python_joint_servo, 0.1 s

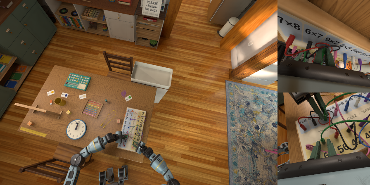R joints 108 90 -99 124 -74 29 -40, 442 -319 63, 42 59 -69, 82 -58 1, 22. L joints 110 -8 -90 60 102 -48 144, 524 -234 66, -5 -67 -74, 100 -8 0, 12. Torso joints 332. Base. Camera 526 -331 1417, 34 -8 -94, -15 -99 4
right.servo_j([1.884, 1.578, -1.728, 2.156, -1.287, 0.504, -0.704])
right.gripper.move(0.022)
left.servo_j([1.913, -0.132, -1.578, 1.051, 1.777, -0.846, 2.518])
left.gripper.move(0.012)
torso.move(0.332)
base.move(0.000, 0.000, 0.000)

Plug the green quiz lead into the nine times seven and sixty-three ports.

right.servo_j([1.888, 1.582, -1.720, 2.163, -1.290, 0.513, -0.693])
right.gripper.move(0.000)
left.servo_j([1.918, -0.127, -1.576, 1.060, 1.778, -0.849, 2.521])
left.gripper.move(0.000)
